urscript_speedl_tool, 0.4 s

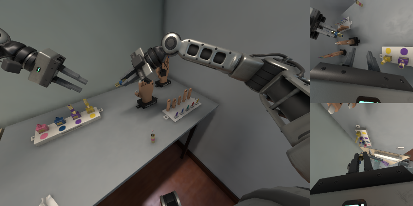R -117 195 360, -81 58 -4, 39 49 -78, 13. L -278 201 336, 68 72 15, -71 69 -15, 34. Base. Head -16 41. Camera 399, 0 65 76, 100 0 0

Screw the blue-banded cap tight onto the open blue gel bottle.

speedl(in_tool([-0.065, -0.029, -0.063, 0.50, -0.68, -0.34]), a=5) # right
rq_move(255) # right
speedl(in_tool([0.028, -0.082, 0.027, 0.60, 0.25, -1.87]), a=5) # left
rq_move(176) # left
set_base([0.000, 0.000, 0.000])
set_head([0.00, 0.00])
